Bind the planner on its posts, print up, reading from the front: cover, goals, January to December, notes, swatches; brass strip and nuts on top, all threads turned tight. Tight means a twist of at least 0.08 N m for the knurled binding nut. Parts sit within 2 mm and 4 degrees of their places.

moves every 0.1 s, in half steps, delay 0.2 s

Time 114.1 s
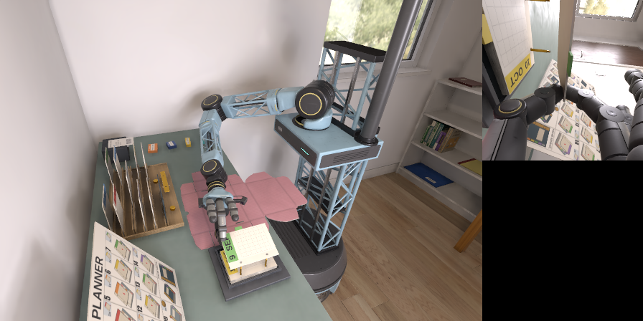C534 R491655382516512402506401489000t500490675i530594676m500509678r470596676e472629564

hold
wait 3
R500502500
R500506500
R502512499500498500500
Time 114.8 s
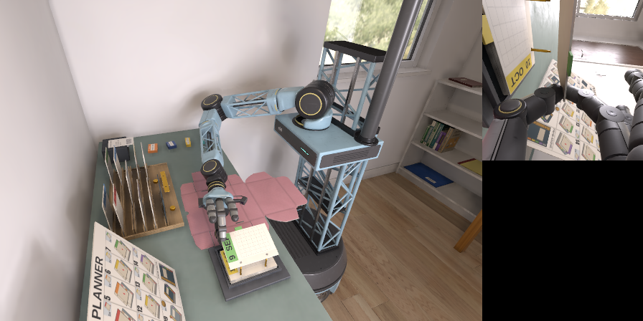C534 R490655382516512402506401489000t500490675i530594676m500509678r470596676e472629564

R502512499
R502508499
hold
hold
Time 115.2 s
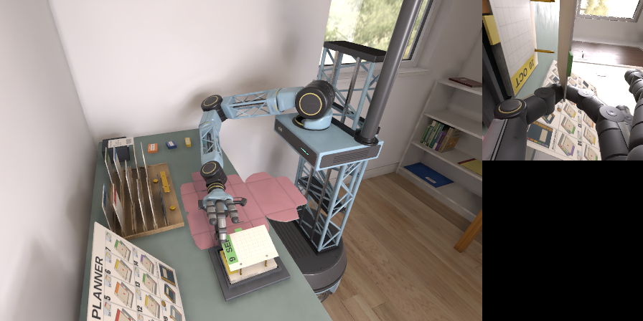C534 R490657382517512402506401489000t500490675i530594676m500509678r470596676e472630563

R500500500
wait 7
Re496492498
hold
hold
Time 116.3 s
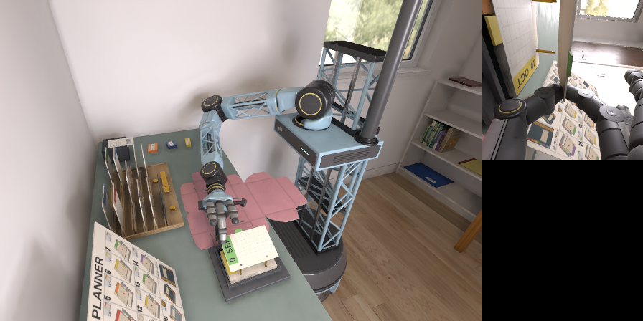C534 R491657382517512402506401489000t500490675i530594676m500509678r470596676e472630563

hold
R500502500
R500506500500498500500
R500510500
